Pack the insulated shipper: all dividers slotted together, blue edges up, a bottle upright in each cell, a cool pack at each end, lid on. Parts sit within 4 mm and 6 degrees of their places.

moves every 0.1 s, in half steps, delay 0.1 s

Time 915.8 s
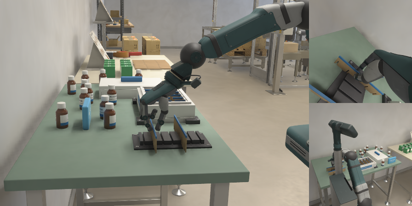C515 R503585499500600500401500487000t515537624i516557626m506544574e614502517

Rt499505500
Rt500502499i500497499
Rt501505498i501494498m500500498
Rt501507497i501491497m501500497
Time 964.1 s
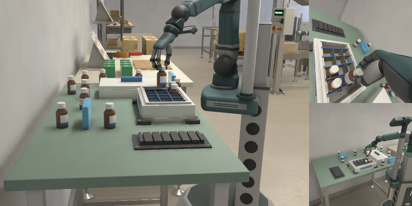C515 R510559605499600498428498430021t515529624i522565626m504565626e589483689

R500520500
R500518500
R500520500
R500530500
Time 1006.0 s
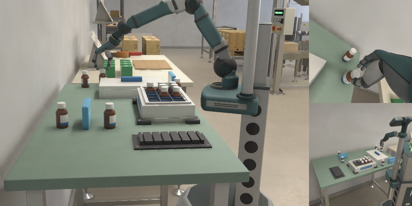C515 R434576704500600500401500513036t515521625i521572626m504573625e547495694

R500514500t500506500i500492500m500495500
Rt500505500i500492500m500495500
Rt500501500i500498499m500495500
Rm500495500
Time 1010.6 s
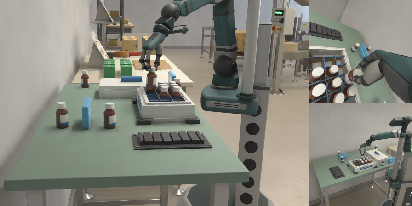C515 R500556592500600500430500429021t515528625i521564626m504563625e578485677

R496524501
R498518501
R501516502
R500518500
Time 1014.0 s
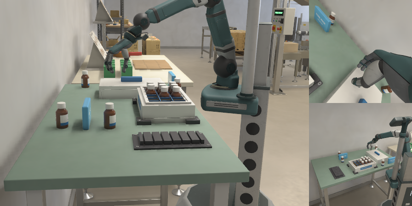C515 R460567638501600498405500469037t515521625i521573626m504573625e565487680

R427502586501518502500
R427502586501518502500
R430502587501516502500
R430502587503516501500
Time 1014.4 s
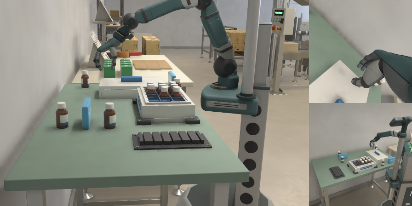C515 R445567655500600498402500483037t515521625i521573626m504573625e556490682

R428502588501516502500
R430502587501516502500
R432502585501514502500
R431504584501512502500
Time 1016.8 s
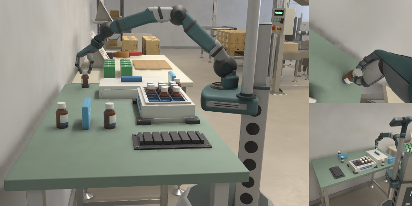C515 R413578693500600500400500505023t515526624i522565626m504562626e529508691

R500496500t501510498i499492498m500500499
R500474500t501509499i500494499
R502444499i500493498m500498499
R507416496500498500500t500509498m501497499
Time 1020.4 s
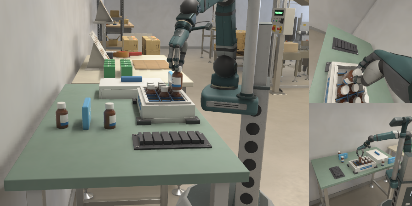C515 R525553574500600501449501414021t515528625i521564626m504563625e581485675

hold
R503500498498498501500
hold
R500500500500500500500
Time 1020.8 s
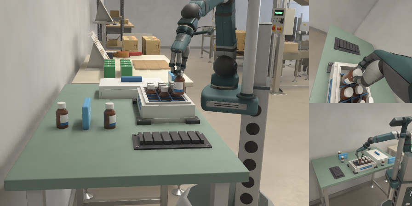C515 R526556572500600500450500413021t514528624i522563626m504563625e581485674

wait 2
Rt502512497i499491497
R500500500
R498510501497502499500
R497522502494504502500
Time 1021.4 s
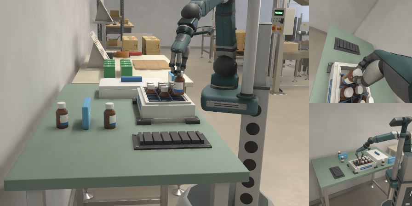C515 R526556572500600500450500414021t515527624i522563626m504563625e580485674

R497522502
R498518501
R500518500
R500520500
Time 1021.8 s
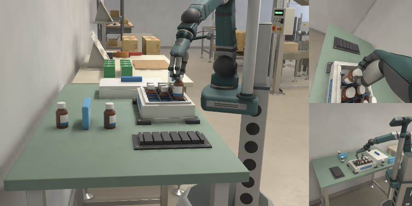C515 R525561572500600497448497414021t515527624i522563626m504563625e580485674

R500530500
R500540500
R500544500
R500538500
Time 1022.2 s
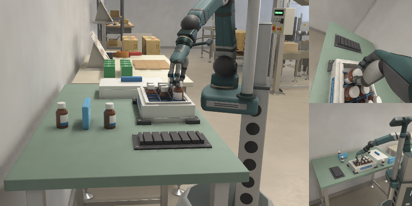C515 R525567572500600497448497414021t515527624i522563626m504563625e579485672

R501526502
R501514502t501509498i499493498m500497499
Rt500503499i500498499m500499499
R500502500t500499500i500501500m500501500
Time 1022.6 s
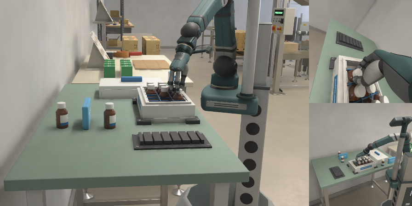C515 R525573572499600497448497414021t515527624i521564626m504563625e578486670

Rt500497500i500503500m500503500
Rt500495500i500505500m500505500
Ri500506500m500507500
Rt501499500i500504500m500504500
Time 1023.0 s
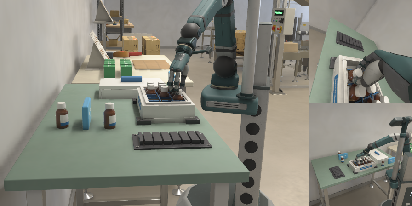C515 R525574572500600497448497414029t514523624i522568626m504567625e578486670

Rt501501500i500501500
hold
Rt500501500
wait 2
R499474506t500497500i500503500m500503500
R494450516500502500500
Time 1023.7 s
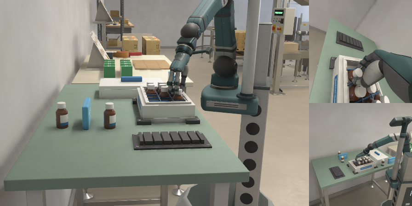C515 R525574572500600497448497414032t515523624i522570626m504570625e578486670

R480458549500510500500
R463482582502516499500
R455496599502520499500
R454502604502522499500
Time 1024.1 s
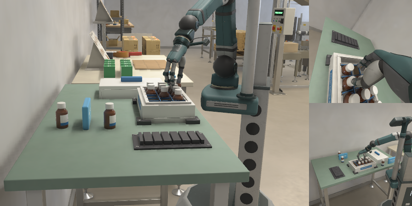C515 R520566585500600498441498419037t515521624i522573626m504573625e583484681

R452504606502524499500
R450504607503524501500
R450506607504524499500
R453510603504526499500
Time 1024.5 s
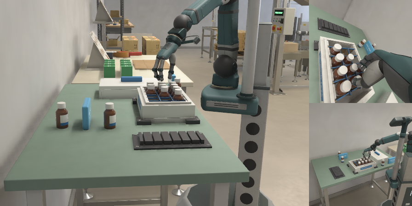C515 R512567603500600498429498429037t515521624i522573626m504573625e587483687

R459514587502522499500
R469516566503516501500
R480512539503508501500
hold
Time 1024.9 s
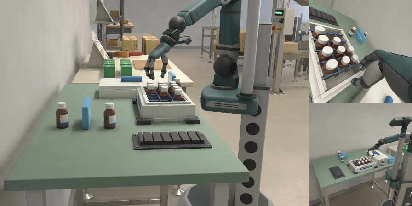C515 R505569621500600499419500441037t515521624i522573626m504573625e591483690

R494500506
hold
hold
hold
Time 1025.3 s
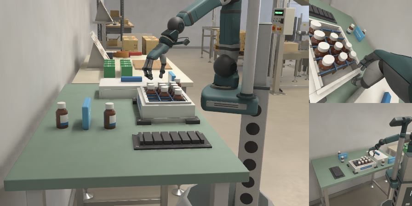C515 R503570623500600500419500442037t515521624i522573626m504573625e591483690

B498500497
B490500486
B480501471
R503498501 B470501457
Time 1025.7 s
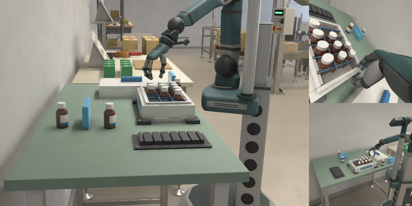C515 R504570626500600500416500445037t515521624i522573626m504573625e595483689

R501500502500502500500 B462502447
R501500502 B456502437
B452503431
B449503428
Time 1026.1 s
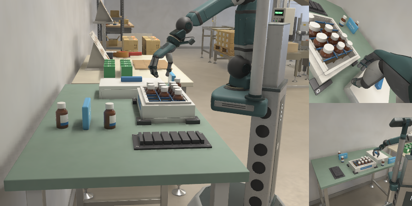C515 R511570637500600500409500459037t515521624i522573626m504573625e608483686

B450503429
B453503433
B459502441
B466502452
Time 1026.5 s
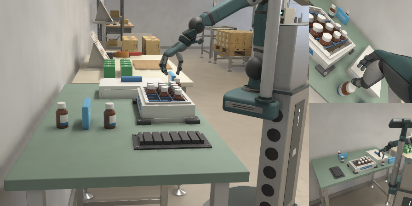C515 R524570650500600500402500481037t515521624i522573626m504573625e632483675

B475501464
R498500501500500500500 B486501480
hold
hold
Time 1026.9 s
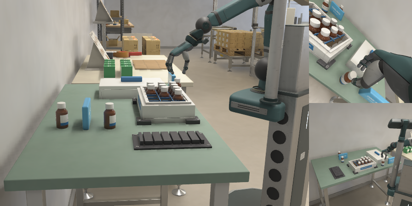C515 R529570653500600500401500488037t515521624i522573626m504573625e638483670

R500500500
hold
hold
hold
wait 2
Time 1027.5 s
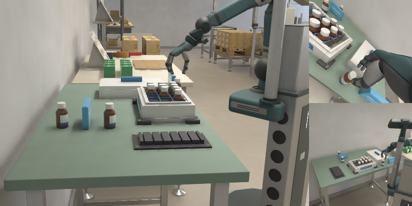C515 R529570653500600500401500488037t515521624i522573626m504573625e638483670

hold
R499516498
R499530498500498500500
R499536498
R500534500t500506500i499494500m500495500
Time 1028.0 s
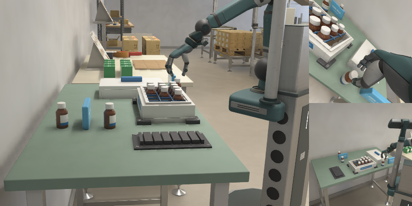C515 R528573653500600500401500488037t515521624i522573626m504573625e636483670

R502524499
R502514499t500505500i500494500m500495500
Rt500504500i500493500m500495500
Rt500504500i500494500m500495500
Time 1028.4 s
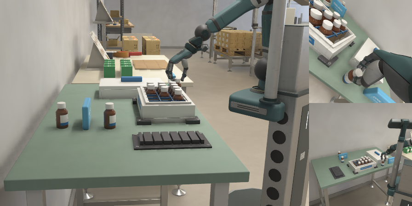C515 R528578653500600500401500487027t515526624i521567626m504568625e633483670

Rt500499500i500498499m500495500
Rm500494500
Rt500506499i500494499m500499499
Rt501512498i500492499m500500499
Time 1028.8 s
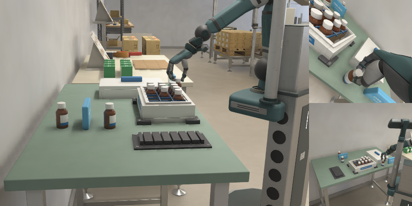C515 R529578653500600500401500487024t515525625i521564625m504563626e633483670

R500496500
R500476500i499493498m500498499
R499450498i499492498m500497499
R499424496
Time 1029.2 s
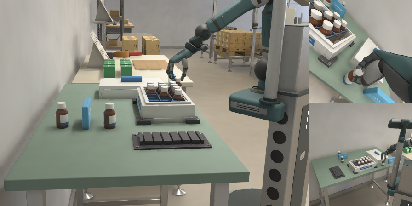C515 R528577653500600500401500487021t515527625i521563626m504564625e634483670

R498406489500498500500t501510497i500491497
R496400479500494500500t501512497i500490497m500497499
R493404464500490500500t502513497i499490497m500496499
R489426443500486500500
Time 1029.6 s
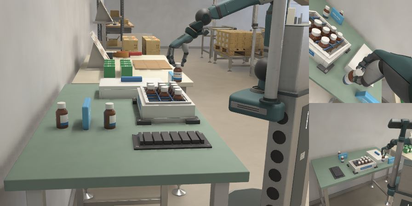C515 R528558650500600500401500485021t515527625i522562626m504563625e641483671

R486448421500480500500
R484474403500478500500
R483492394499478498500
R484500391499478498500
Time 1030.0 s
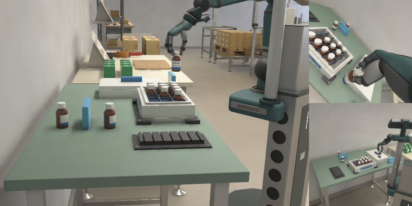C515 R525546635500600501404500472021t515527625i521563626m504563625e636483671

R485500390498478501500
R485500390498480501500
R485502390498482501500
R485502390498482501500
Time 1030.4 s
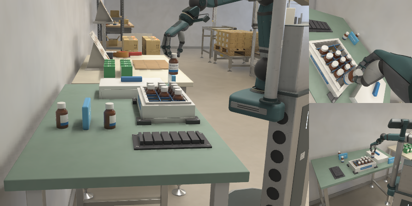C515 R521546613500600501410501457021t515527625i521563626m504563625e625484666

R485502390498482501500
R485502390498484501500
R485506393498486501500
R485518397498486501500
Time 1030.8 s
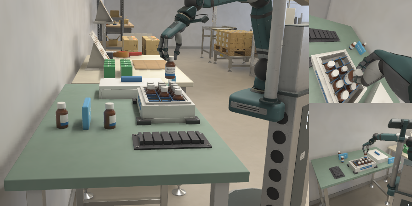C515 R517546591500600501416501446021t515527625i521563626m504563625e614487657

R488534405498488501500
R493546435498492501500
R497548466
R500530488
